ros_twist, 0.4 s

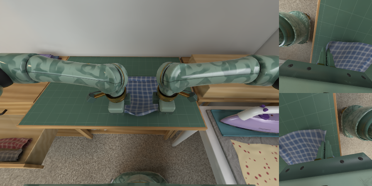R 407 -93 876, 7 0 -100, -100 0 -7, 2. L 403 78 874, 6 -1 -100, 100 0 6, 2. Base. Head 0 52. Camera 177 0 1284, 62 0 -78, 0 -100 0

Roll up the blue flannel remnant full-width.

right_twist: {linear: {x: 0.018, y: 0.000, z: 0.084}, angular: {x: 0.00, y: -0.12, z: 0.00}}
right_gripper: {position: 0.001}
left_twist: {linear: {x: 0.020, y: 0.000, z: 0.083}, angular: {x: 0.00, y: -0.12, z: 0.00}}
left_gripper: {position: 0.000}
cmd_vel: {linear: {x: 0.000, y: 0.000}, angular: {z: 0.000}}
head: {pan: 0.00, tilt: 0.00}
